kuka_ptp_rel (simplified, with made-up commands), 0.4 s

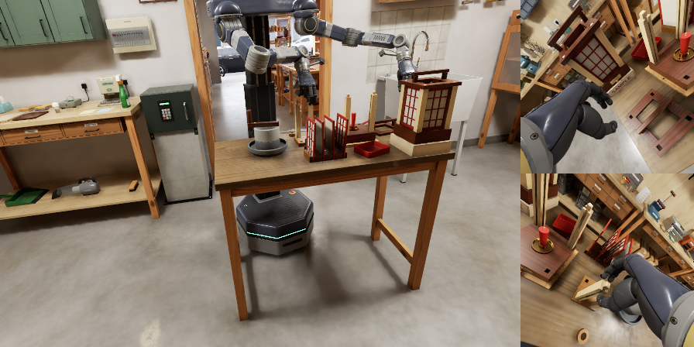R joints -8 66 -99 100 33 -108 122, 349 70 993, 2 0 -100, 97 -25 2, 34, tips 15 22 124, 24 70 126, 6 71 125, -10 40 66, -21 39 60. L joints 84 74 -91 65 104 -57 -53, 479 512 1002, 0 0 -100, -91 41 0, 33, tips 14 -22 124, 24 -71 126, 6 -71 126, -10 -40 66, -21 -39 59. Torso joints 709. Base. Camera 1555 -679 1303, -84 32 -43, 39 92 -8

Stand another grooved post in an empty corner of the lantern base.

R: PTP_REL {A1 0.19, A2 -1.47, A3 -2.88, A4 -1.79, A5 -1.53, A6 2.77, A7 1.32}
R: GRIP(20.3)
R: SET_thumb({thumb_x 0.2, thumb_y 5.6, thumb_z 0.1})
R: SET_index({index_x 0.0, index_y -8.4, index_z 0.1})
R: SET_middle({middle_x 0.0, middle_y -7.1, middle_z 0.0})
L: PTP_REL {A1 -0.01, A2 -0.05, A3 -0.02, A4 -0.04, A5 -0.01, A6 0.03, A7 -0.04}
L: GRIP(33.1)
